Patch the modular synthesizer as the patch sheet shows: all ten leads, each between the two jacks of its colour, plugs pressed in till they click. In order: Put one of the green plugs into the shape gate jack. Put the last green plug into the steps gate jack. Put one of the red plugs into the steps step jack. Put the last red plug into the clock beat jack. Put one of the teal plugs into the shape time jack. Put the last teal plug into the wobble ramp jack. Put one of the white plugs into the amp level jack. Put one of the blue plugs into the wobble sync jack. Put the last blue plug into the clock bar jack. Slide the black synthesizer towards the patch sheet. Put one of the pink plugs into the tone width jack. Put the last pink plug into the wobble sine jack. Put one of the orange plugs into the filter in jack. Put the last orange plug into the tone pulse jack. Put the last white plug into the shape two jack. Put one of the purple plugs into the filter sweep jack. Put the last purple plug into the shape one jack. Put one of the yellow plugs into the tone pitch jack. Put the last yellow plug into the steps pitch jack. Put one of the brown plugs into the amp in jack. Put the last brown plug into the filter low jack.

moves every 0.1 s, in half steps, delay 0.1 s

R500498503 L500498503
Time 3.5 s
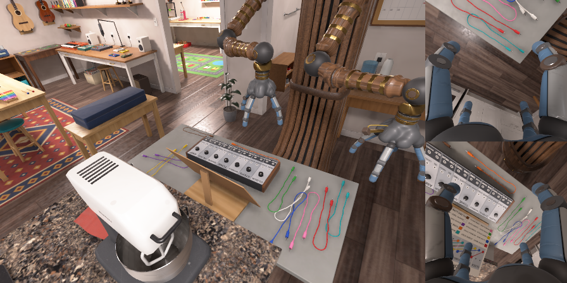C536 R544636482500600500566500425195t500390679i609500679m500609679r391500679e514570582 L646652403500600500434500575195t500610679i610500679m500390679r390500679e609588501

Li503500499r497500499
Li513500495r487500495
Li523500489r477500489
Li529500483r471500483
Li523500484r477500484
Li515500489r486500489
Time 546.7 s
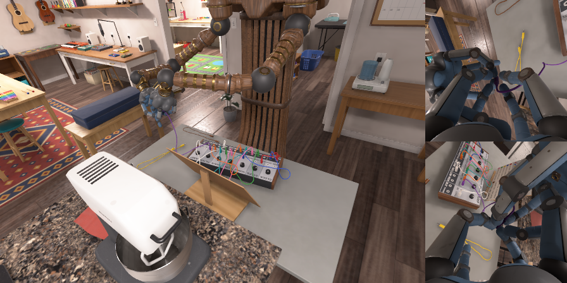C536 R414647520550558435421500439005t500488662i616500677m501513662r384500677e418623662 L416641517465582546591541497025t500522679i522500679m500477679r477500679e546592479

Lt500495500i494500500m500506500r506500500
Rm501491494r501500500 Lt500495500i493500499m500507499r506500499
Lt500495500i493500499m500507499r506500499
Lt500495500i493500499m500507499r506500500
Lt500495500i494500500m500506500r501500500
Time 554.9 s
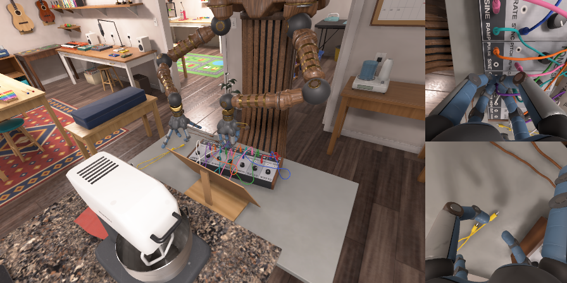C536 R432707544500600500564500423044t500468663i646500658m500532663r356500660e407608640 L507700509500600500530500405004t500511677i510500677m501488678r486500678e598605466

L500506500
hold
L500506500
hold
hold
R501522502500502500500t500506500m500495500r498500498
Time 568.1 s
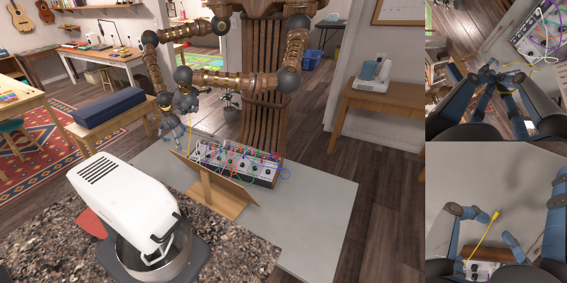C536 R419705539501600500591499542044t500468663i644500660m500532663r354500657e398569619 L454634505488582556582540459005t500513679i512500678m500488679r488500679e567589467

hold
hold
R504498500
hold
hold
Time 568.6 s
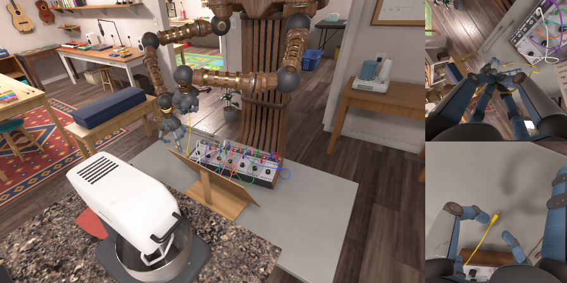C536 R418707540500600500591500542044t500468663i644500660m500532663r354500657e398570619 L454634505487582556582540459005t500513679i512500678m500488679r488500679e567589467

hold
R501498502
hold
hold
hold
R505502502502490499500t500501500i502500498m500499500e502518499
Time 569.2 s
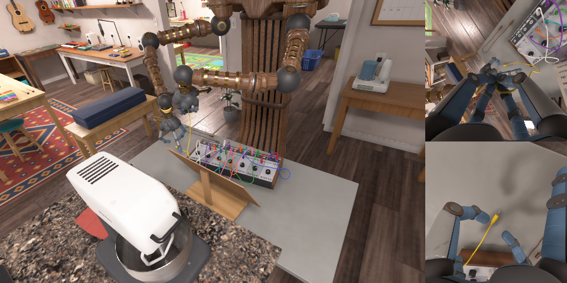C536 R418707540500600500591500542044t500468663i644500660m500532663r354500657e398570619 L454634505487582556582540459005t500513679i512500678m500488679r488500679e567589467

R505506502503480501500t500506497i500500499m500492496r503500503e502532508
R505514502501474502500t500503500i502500498m500498500r499500500
R505520502500472500500t500506497i502500498m500492496r502500502
R507528501500478500500t500511494i499500500m500485491r506500505
R505534502498486501500t500499501i505500496m500502502r500500499
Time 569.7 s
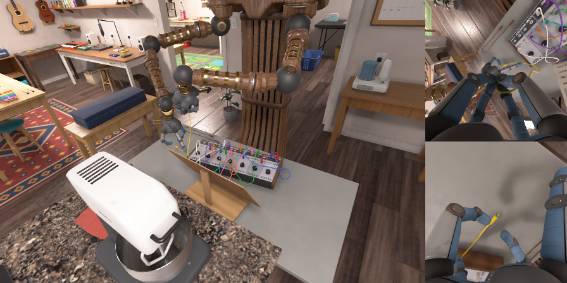C536 R419712540500600501579499561027t500476660i641500662m500523659r358500661e399576619 L454633505487582556582540459005t500513679i512500678m500488679r488500679e567589467

R503532501498492501500i503500497r495500496e507542501
R503526501i507500494r491500492e507550514
R501512502e505536511
R503502501r496500496
R504506500i504500496
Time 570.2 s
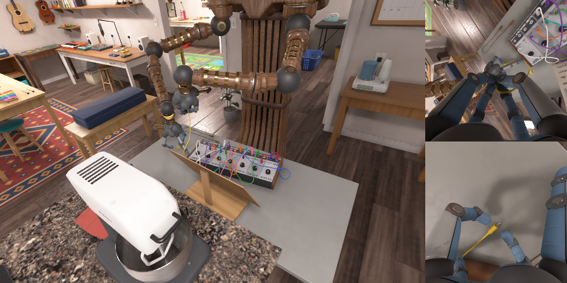C536 R419718540500600500577500563038t500472663i644500660m500529663r355500659e400584621 L454634505488582556582540459005t500513679i512500678m500488679r488500679e567589467

R504514500
R503512501r496500497
R501506502i504500496r497500497
R501502502
hold
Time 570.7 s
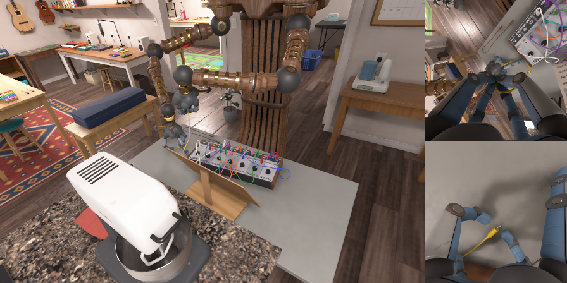C536 R419721540500600500577500563038t500471663i643500660m500529663r354500658e400586621 L454634505488582556582540459005t500513679i512500678m500488679r488500679e567589467

hold
Rt500503500i503500497m500497500
Rt500505500m500495500
Rt500505500m500495500
Rt500505500m500495500
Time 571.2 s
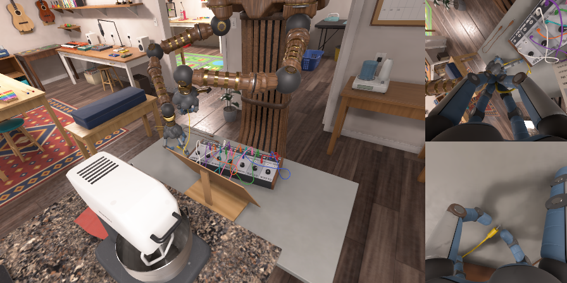C536 R419721540500600500577500563030t500476663i642500661m500525663r354500657e400586621 L454634505487582556582540459005t500513679i512500678m500488679r488500679e567589467

Rt500505500m500495500
Rt500505500m500495500
Rt500505500m500495500
Rt500505500m500494500
Rt500505500m500494500
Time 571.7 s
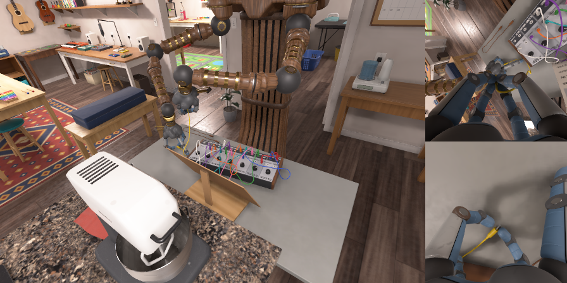C536 R419721540500600500577500563015t500483663i642500661m500518663r354500657e400586621 L454634505487582556582540459005t500513679i512500678m500488679r488500679e567589467

Rt500505500m500494499
Rt500505500m500494499
Rt500505500m500494500
Rt500505500m500495500
Rt500501499m500498499 Lt499477485i471501480m498534475r533501476
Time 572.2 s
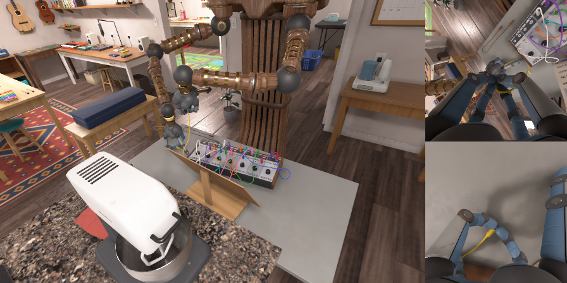C536 R419721540500600500577500563001t500490663i642500661m501511664r354500657e400586621 L454634505487582556582540459005t500513679i512500678m500488679r488500679e567589467

Rt500503498i501500499m499495496r504500504
Rt500503498i498500502r507500506
Ri497500503r507500506
Ri497500502r507500506
Rt500502499i496500503m500496498r508500506
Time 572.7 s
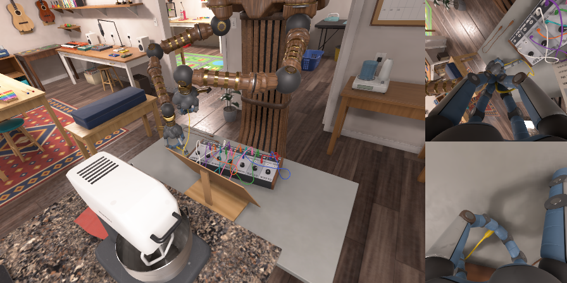C536 R419720540500600500577500563000t500492662i638500665m500508662r360500663e400586621 L454634505487582556582540459005t500513679i513500678m500488679r488500679e567589467

Rt500501499m500497499 Lt499477485
Rt500502499m500496498r503500502 Lt499477485
Rt500502498i499500501m500496497r505500503 Lt499477485
Rt500503498i497500502m500495497r508500505 Lt499477485
Rt500504497i496500503m500494496 Lt499477485
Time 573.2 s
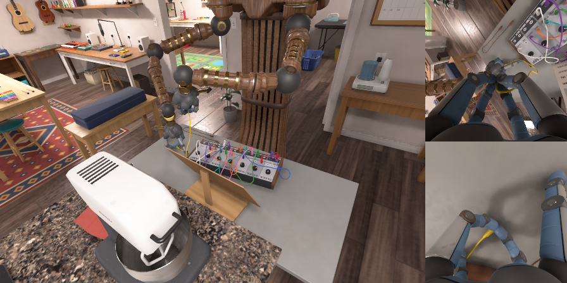C536 R419720540500600500577500563000t500492662i635500667m500508662r366500667e400586621 L454634505487582556582540459005t500513679i513500678m500488679r488500679e567589467

R503498501i495500503r508500505 Lt499477485
Ri495500504r508500505 Lt499477485
Rr508500505 Lt499477485
Ri493500504r508500505 Lt499477485
Ri496500503r506500504 Lt499477485
R501502502t500499499i501500499m500499498r499500500 Lt499477485
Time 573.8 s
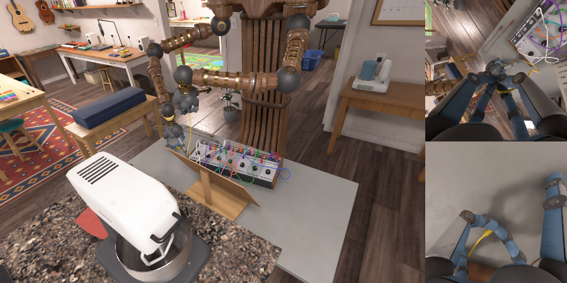C536 R419720540500600500577500563000t500492662i632500669m500508662r370500670e400586621 L454634505487582556582540459005t500513679i513500678m500488679r488500679e567589467

Rt500493500i504500497m500506500r494500496 Lt499477485r534501476
Rt500490501i513500489m500510501r486500489 Lt499477485
Ri513500489m500510502r485500488 Lt499477485
Ri513500489r488500490 Lt499477485
Ri508500493r495500495 Lt499477485
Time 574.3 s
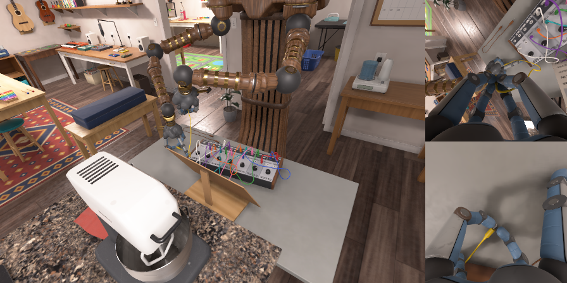C536 R419720540500600500577500563015t500483663i640500663m500517663r354500658e400586621 L454634505488582556582540459005t500513679i512500678m500488679r488500679e567589467

Ri503500497 Lt499477485i472502480
Ri505500496r499500499 Lt498477485
Rr495500496 Lt498477484
R504498498i503500497r495500496 Lt498477484
R506500495i504500496r498500498 Lt498477484
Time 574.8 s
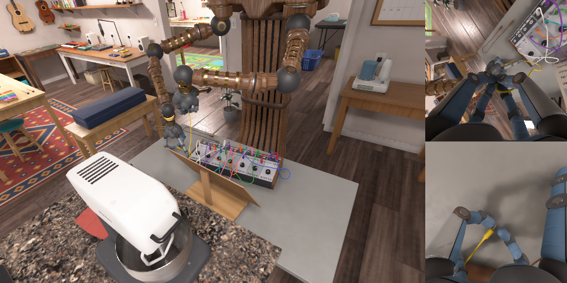C536 R419720540500600500577500563016t500482663i644500660m500518663r354500657e400586621 L454634505487582556582540459005t500513679i513500678m500488679r488500679e567589467

R510500493 Lt498477485i472501480
R510498493i503500497 Lt498477485
R506498495i503500497r498500498 Lt498477485
Lt498477485
R504498500i503500497 Lt498477484
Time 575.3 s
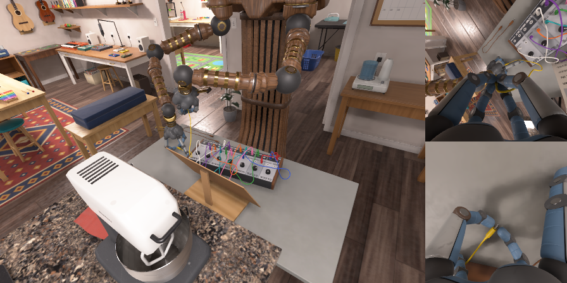C536 R421721538500600500577500563016t500482663i641500662m500518663r357500660e401587619 L454634505487582556582540459005t500513679i513500678m500488679r488501679e567589467

Lt498477484
Ri503500497 Lt498477485
Ri503500497 Lt498477485r534500475
Ri506500495 Lt498477485
Rt500505500m500495500 Lt498477485
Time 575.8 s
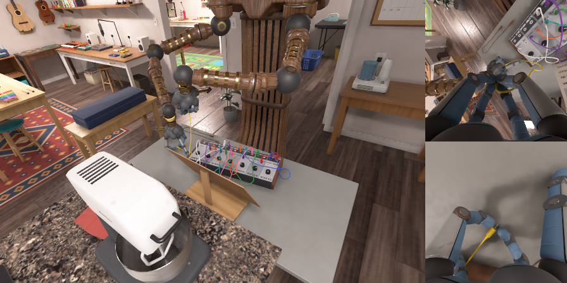C536 R421721538500600500577500563016t500482663i639500663m500518663r357500660e401587619 L454634505487582556582540459005t500513679i513500678m500488679r488500679e567589467

Lt498477485
Rt500505500m500494500 Lt498477485
Rt500505500m500494500 Lt498477485
Rt500505500m500494500 Lt498477485
Rt500505500m500494499 Lt498477485
